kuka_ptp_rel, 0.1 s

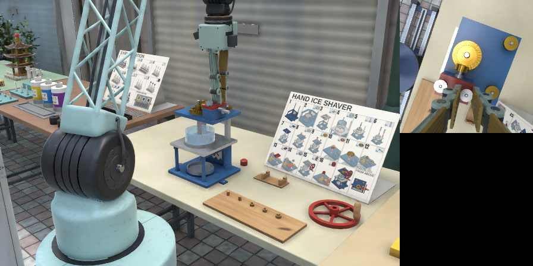R joints 72 22 109 0 49 96, 233 -639 307, 0 0 -100, 20 -98 0, 22. Torso joints 31. Base. Camera -679 415 686, 65 -68 -35, -73 -68 -3

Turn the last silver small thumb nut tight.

GRIP(36.5)
